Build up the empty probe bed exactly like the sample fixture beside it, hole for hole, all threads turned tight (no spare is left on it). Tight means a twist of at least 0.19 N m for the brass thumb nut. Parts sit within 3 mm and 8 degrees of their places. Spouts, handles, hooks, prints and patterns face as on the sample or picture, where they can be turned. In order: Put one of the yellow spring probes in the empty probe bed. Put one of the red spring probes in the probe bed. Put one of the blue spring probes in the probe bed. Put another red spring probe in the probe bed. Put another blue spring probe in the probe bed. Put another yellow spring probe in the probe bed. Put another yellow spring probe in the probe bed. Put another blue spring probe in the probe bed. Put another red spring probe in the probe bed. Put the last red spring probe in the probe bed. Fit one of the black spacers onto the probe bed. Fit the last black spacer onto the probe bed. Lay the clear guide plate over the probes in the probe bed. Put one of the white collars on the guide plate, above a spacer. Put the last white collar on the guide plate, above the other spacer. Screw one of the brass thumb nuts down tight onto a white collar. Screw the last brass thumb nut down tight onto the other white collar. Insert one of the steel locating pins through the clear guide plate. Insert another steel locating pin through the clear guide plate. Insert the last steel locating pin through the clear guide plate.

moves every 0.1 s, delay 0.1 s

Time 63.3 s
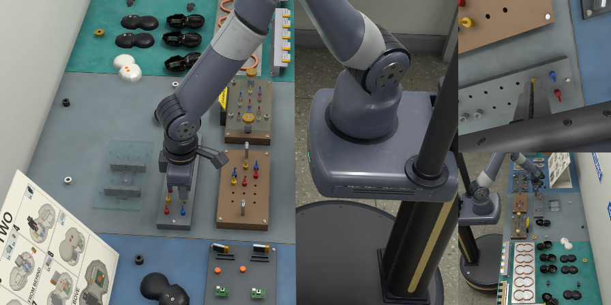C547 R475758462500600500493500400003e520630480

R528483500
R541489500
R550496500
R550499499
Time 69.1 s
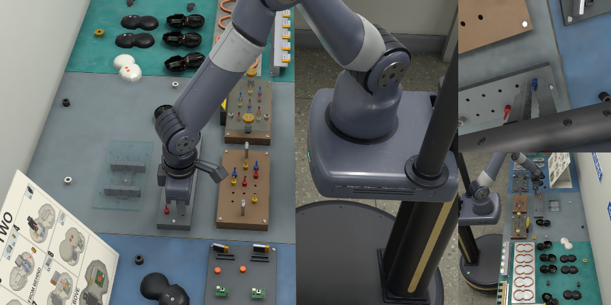C547 R475761455500600500493500400013e518633476

hold
R500499500500500500488
hold
hold
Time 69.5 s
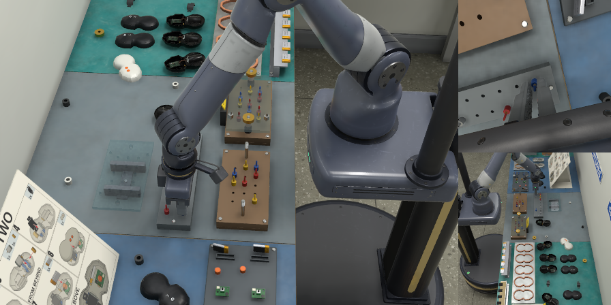C547 R474762455500600500493500400011e518633476

hold
R501499501
R501495501
R501491501
R501486501
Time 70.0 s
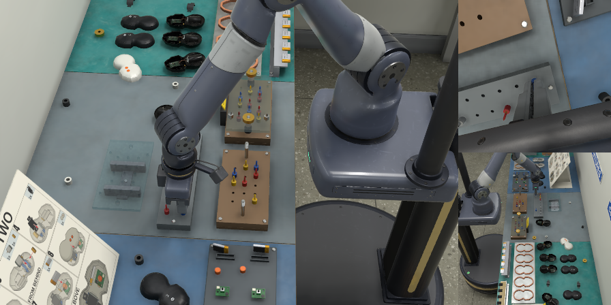C547 R474761455500600500493500400003e519632476

R502481502
R511477505
R523477509
R536485514
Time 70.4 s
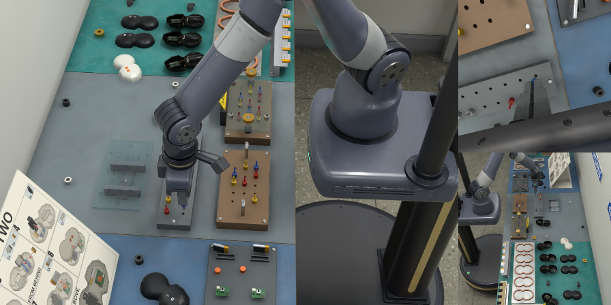C547 R476754456500600500493500400003e524628478

R545494518
R545499519
R542500517
R535502514
